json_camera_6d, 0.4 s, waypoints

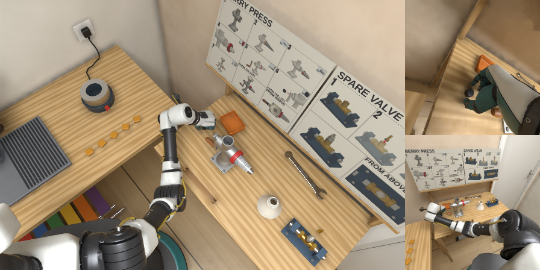R 9 -41 1256, 1 46 89, 90 -39 19, 22, tips 15 21 124, 15 73 125, 6 43 74, -10 40 66, -22 39 60. Base. Camera 1968, 0 -46 -89
{"arm": {"position": [0.009, -0.041, 1.256], "rotation": [-0.436, -0.798, 0.415, 0.900, -0.390, 0.195], "gripper": 0.022, "thumb": [0.015, 0.021, 0.124], "index": [0.015, 0.073, 0.125], "middle": [0.006, 0.043, 0.074], "ring": [-0.010, 0.040, 0.066], "little": [-0.022, 0.039, 0.060]}, "base": [0.000, 0.000, 0.000]}

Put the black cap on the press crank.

{"arm": {"position": [0.009, -0.041, 1.256], "rotation": [-0.436, -0.798, 0.415, 0.900, -0.390, 0.195], "gripper": 0.013, "thumb": [0.015, 0.028, 0.124], "index": [0.015, 0.067, 0.125], "middle": [0.006, 0.044, 0.075], "ring": [-0.010, 0.040, 0.066], "little": [-0.021, 0.039, 0.059]}, "base": [0.000, 0.000, 0.000]}
